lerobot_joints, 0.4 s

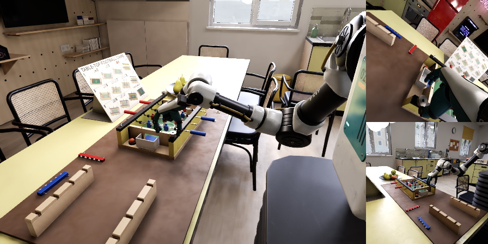R joints 9 36 108 28 -73 16, 495 -395 870, 5 -1 -100, 100 -8 5, 60, tips 9 7 123, 24 82 125, 6 82 125, -10 40 66, -21 39 59. Torso joints 335. Base. Camera 206 313 1286, 28 -85 -45, -95 -31 0
{"j1.pos": 9.3, "j2.pos": 35.8, "j3.pos": 108.3, "j4.pos": 27.6, "j5.pos": -73.1, "j6.pos": 15.6, "grip.pos": 63, "thumb_x.pos": 9.3, "thumb_y.pos": 6.9, "thumb_z.pos": 123.5, "index_x.pos": 23.7, "index_y.pos": 82.0, "index_z.pos": 125.1, "middle_x.pos": 6.1, "middle_y.pos": 82.3, "middle_z.pos": 124.8, "ring_x.pos": -9.7, "ring_y.pos": 40.3, "ring_z.pos": 65.8, "little_x.pos": -21.5, "little_y.pos": 38.9, "little_z.pos": 59.3, "t1.pos": 334.9, "forward.pos": 0.0, "left.pos": 0.0, "turn_left.pos": 0.0}

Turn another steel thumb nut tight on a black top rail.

{"j1.pos": 10.7, "j2.pos": 33.6, "j3.pos": 107.9, "j4.pos": 26.0, "j5.pos": -74.3, "j6.pos": 14.9, "grip.pos": 58, "thumb_x.pos": 19.1, "thumb_y.pos": 11.7, "thumb_z.pos": 124.7, "index_x.pos": 23.7, "index_y.pos": 82.2, "index_z.pos": 125.1, "middle_x.pos": 6.0, "middle_y.pos": 82.5, "middle_z.pos": 124.8, "ring_x.pos": -9.7, "ring_y.pos": 40.1, "ring_z.pos": 65.4, "little_x.pos": -20.9, "little_y.pos": 38.9, "little_z.pos": 59.0, "t1.pos": 334.9, "forward.pos": 0.0, "left.pos": 0.1, "turn_left.pos": 0.0}
